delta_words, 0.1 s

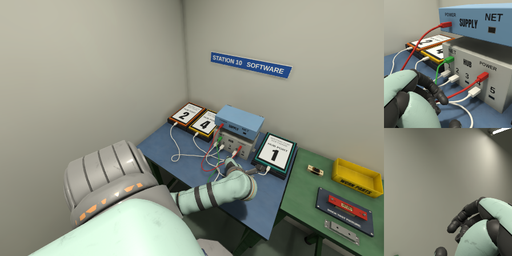R 502 414 -1, 44 54 72, 86 -48 -17, 14, tips 14 21 91, 14 58 91, 5 36 63. L 173 574 375, 52 76 38, 58 1 -81, 14, tips 14 -20 91, 14 -58 91, 6 -36 62. Base. Head 55 42. Camera 672, -2 68 73, 100 4 0

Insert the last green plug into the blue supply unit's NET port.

R right 0 tipaway 0 close 1t500500500m500500500 L right 26 down 34 near 14 cw 5 tipright 1t500501500i500500500m500500500 E500500
